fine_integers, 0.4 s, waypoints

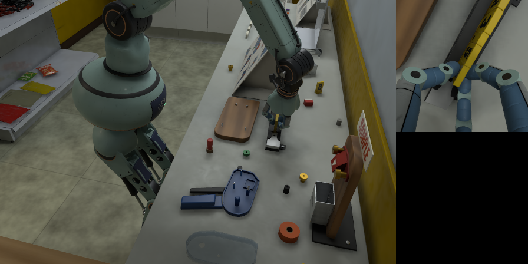R 489 -67 58, -6 31 -95, 100 1 -6, 3, tips 0 -11 146, 6 7 143, -5 7 144. Base. Camera 463 -983 704, -20 76 -62, 97 25 0
48891,-6713,5803,-20221,-20304,-2529,339,0,-1134,14574,572,697,14297,-519,703,14352,0,0,0

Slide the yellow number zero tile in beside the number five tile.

48906,-6769,5960,-20218,-20299,-2537,521,0,-1371,14578,790,844,14306,-731,803,14358,-23,-7,2
